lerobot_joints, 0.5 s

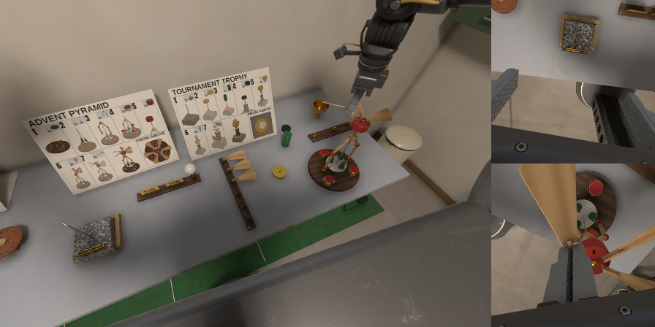R joints 125 53 -130 96 -79 19 82, 497 -471 1095, -3 -3 -100, 72 -69 0, 3. L joints -27 140 32 102 -74 40 134, 470 423 1249, 0 0 -100, 0 -100 0, 110. Torso joints 806. Base. Head -17 54. Camera 119 -21 1491, 56 -17 -81, -30 -96 0
{"right_j1.pos": 124.9, "right_j2.pos": 52.5, "right_j3.pos": -130.3, "right_j4.pos": 96.2, "right_j5.pos": -79.4, "right_j6.pos": 18.7, "right_j7.pos": 81.5, "right_grip.pos": 3, "left_j1.pos": -27.1, "left_j2.pos": 139.6, "left_j3.pos": 32.4, "left_j4.pos": 101.8, "left_j5.pos": -73.8, "left_j6.pos": 40.5, "left_j7.pos": 133.6, "left_grip.pos": 100, "t1.pos": 805.7, "forward.pos": 0.0, "left.pos": 0.0, "turn_left.pos": 0.0, "pan.pos": -17.2, "tilt.pos": 54.5}

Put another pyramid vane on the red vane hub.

{"right_j1.pos": 123.0, "right_j2.pos": 54.6, "right_j3.pos": -131.5, "right_j4.pos": 90.8, "right_j5.pos": -79.1, "right_j6.pos": 18.1, "right_j7.pos": 87.8, "right_grip.pos": 0, "left_j1.pos": -26.9, "left_j2.pos": 139.6, "left_j3.pos": 32.3, "left_j4.pos": 101.7, "left_j5.pos": -73.9, "left_j6.pos": 40.6, "left_j7.pos": 133.5, "left_grip.pos": 100, "t1.pos": 804.9, "forward.pos": 0.0, "left.pos": 0.0, "turn_left.pos": 0.0, "pan.pos": -17.2, "tilt.pos": 54.5}
